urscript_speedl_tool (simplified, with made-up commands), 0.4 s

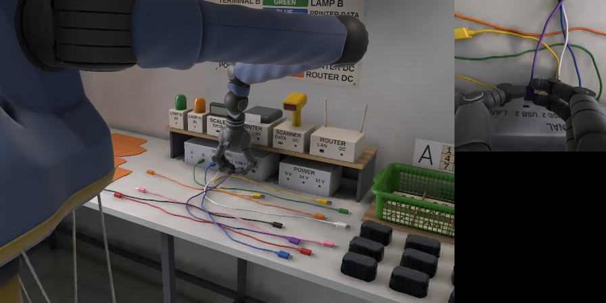R 25 624 1471, -2 99 16, -91 -8 41, 8, tips 0 -18 159, 15 11 159, -15 14 160. Base. Camera 662, 0 35 94, 100 0 0

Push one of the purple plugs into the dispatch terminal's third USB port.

speedl(in_tool([-0.027, 0.000, 0.007, 0.03, 0.02, 0.07]), a=5)
rq_move(255)
set_thumb([0.000, 0.000, 0.000])
set_index([0.000, 0.000, 0.000])
set_middle([0.000, 0.000, 0.000])
set_base([0.000, 0.000, 0.000])
